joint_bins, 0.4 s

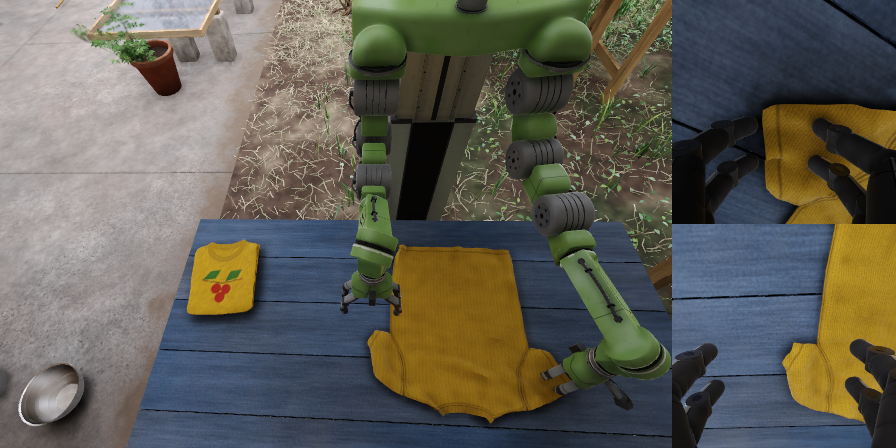R joints 1 -5 84 43 71 -160 -20, 539 -206 929, 9 0 -100, 1 100 0, 112, tips 18 -64 147, 18 64 147, -18 64 147, -18 -63 147. L joints 8 41 35 20 41 -117 148, 670 267 822, 1 -3 -100, 44 -90 3, 45, tips 18 31 147, 18 -30 147, -18 -31 147, -18 30 146. Torso joints 627. Base. Camera 837 -229 1750, -55 -8 -83, -5 100 -6

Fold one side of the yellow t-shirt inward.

128 129 127 128 128 128 128 228 128 128 128 128 128 128 128 128 128 128 128 128 129 130 122 128 126 134 124 91 128 128 128 128 128 128 128 128 128 128 128 128 128 128 128 128
